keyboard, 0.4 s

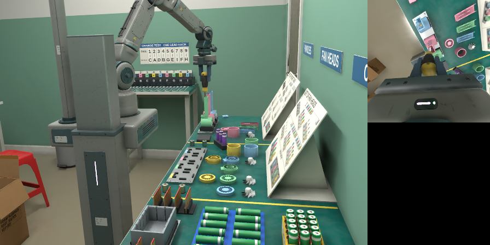R 101 229 1796, 1 100 0, 84 0 -55, 31. Base. Camera 1285, -1 24 97, 100 4 0

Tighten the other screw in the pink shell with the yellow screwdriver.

> d2 s3 e49 x31
